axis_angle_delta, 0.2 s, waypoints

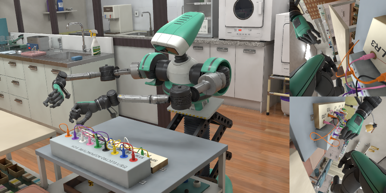R 704 -403 175, 90 0 -43, 0 100 -1, 12, tips 17 27 107, 18 66 107, 6 43 74, -10 40 66, -22 39 59. L 701 -202 128, 89 9 -44, -14 99 -8, 9, tips 17 -30 106, 18 -64 108, 6 -44 74, -10 -40 66, -22 -39 60. Base. Camera 1573 1043 676, -71 -64 -28, -66 75 -5

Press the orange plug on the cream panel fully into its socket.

right position: 0.0 0.0 0.0; rotation: -0.47 -0.23 0.85 0.5; gripper: 1.2; thumb: 0.0 0.0 0.0; index: 0.0 0.1 0.0; middle: 0.0 0.0 0.0; ring: 0.0 0.0 0.0; little: 0.1 0.0 -0.1
left position: -4.4 2.3 0.5; rotation: 0.54 -0.09 -0.84 4.0; thumb: 0.0 0.0 0.0; index: 0.0 0.0 0.0; middle: 0.0 0.0 0.0; ring: 0.0 0.0 -0.1; little: 0.0 0.0 0.0
base: 0.0 0.0 0.0
